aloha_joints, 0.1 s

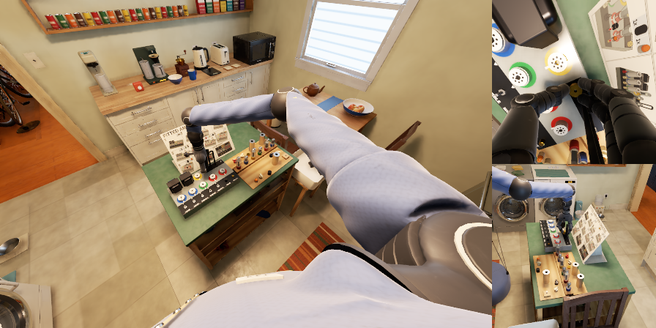R joints 81 13 -101 76 -74 -6 158, 835 41 929, 0 1 -100, 100 -8 0, 13, tips 0 -19 176, 15 16 178, -15 17 177. Torso joints 901. Base. Head -17 49. Camera 150 -11 1717, 62 -20 -76, -29 -96 1
[1.406, 0.235, -1.765, 1.332, -1.287, -0.106, 2.750, 0.09, 0.000, -0.019, 0.176, 0.015, 0.016, 0.178, -0.015, 0.017, 0.177, 0.901, 0.000, 0.000, 0.000, -0.294, 0.847]

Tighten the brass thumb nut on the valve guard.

[1.409, 0.235, -1.770, 1.333, -1.285, -0.102, 2.716, 0.12, 0.000, -0.022, 0.176, 0.015, 0.019, 0.178, -0.015, 0.020, 0.177, 0.901, 0.000, 0.000, 0.000, -0.294, 0.847]
